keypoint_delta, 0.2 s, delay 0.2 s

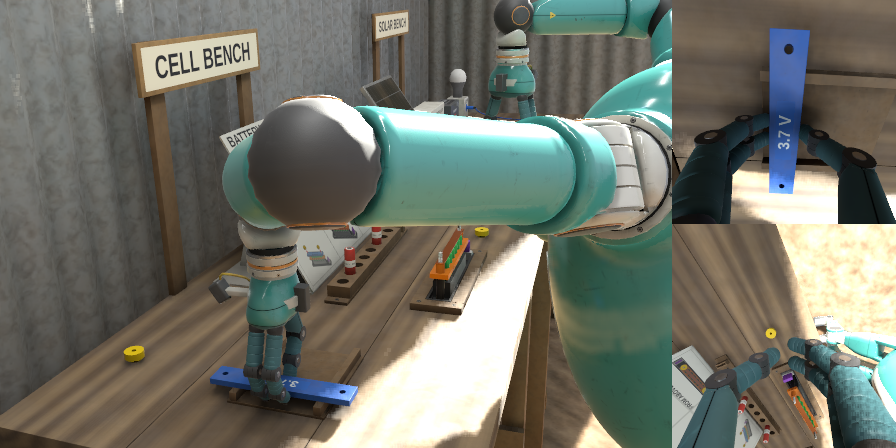R 324 279 1312, 0 100 0, 74 0 -68, 8, tips 0 -13 146, 12 12 147, -12 12 147. L -85 446 743, 0 100 0, 35 0 94, 27, tips 0 23 145, 12 -21 146, -12 -21 146. Base. Camera 1322, -1 31 95, 100 4 0

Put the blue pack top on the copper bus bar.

R500500500497500503503500497t500499500i500500500m500499500 L502452502494501486505501513t500485495i500512497m500512497 B500500500
